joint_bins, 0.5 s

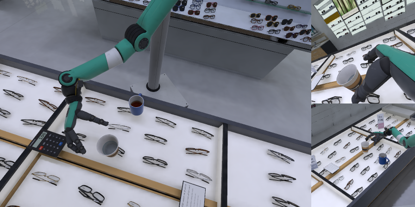R joints 81 40 43 64 -69 -19, 429 -647 108, 71 44 -56, 53 -85 0, 119, tips 21 -14 152, 30 130 154, 6 130 155. Camera 714 -558 726, -43 32 -84, 48 87 9

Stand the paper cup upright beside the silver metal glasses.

126 127 126 129 132 126 226 128 137 129 128 119 129 128 118 128
